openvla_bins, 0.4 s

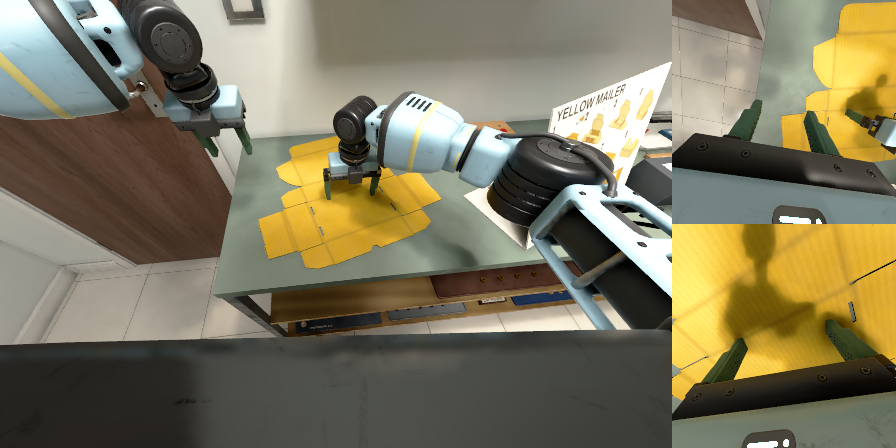R 40 -86 611, 0 56 83, 99 -11 7, 110. L -219 -157 467, -3 39 92, 99 -9 7, 60. Base. Head -1 55. Camera 469, 0 -57 -82

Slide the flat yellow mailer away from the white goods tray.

118 134 124 126 149 158 255 128 128 128 128 128 128 138 128 128 128 128 128
